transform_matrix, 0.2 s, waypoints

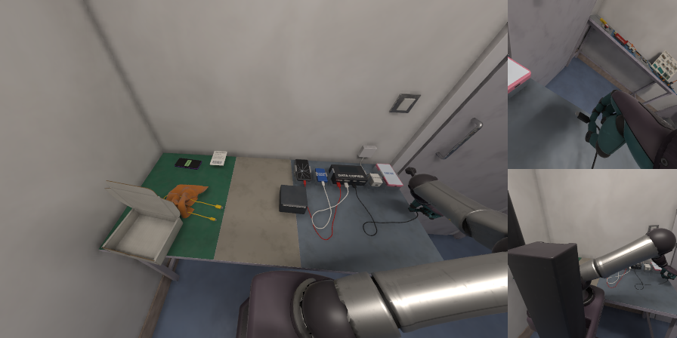R 456 -509 59, 3 -2 -100, -2 -100 2, 0, tips 17 38 106, 19 52 108, 7 45 63, -11 42 56, -22 42 51. Base. Camera 21 158 729, 68 7 -73, 10 -100 0
matrix: 0.999 -0.021 0.028 0.456 -0.021 -1.000 -0.020 -0.509 0.028 0.019 -0.999 0.059; gripper: 0.000; thumb: 0.017 0.038 0.106; index: 0.019 0.052 0.108; middle: 0.007 0.045 0.063; ring: -0.011 0.042 0.056; little: -0.022 0.042 0.051
base: 0.000 0.000 0.000

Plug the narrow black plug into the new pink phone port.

matrix: 0.999 -0.022 0.029 0.457 -0.022 -0.999 -0.025 -0.514 0.030 0.025 -0.999 0.058; thumb: 0.020 0.057 0.093; index: 0.023 0.034 0.094; middle: 0.007 0.045 0.062; ring: -0.011 0.043 0.056; little: -0.022 0.042 0.050
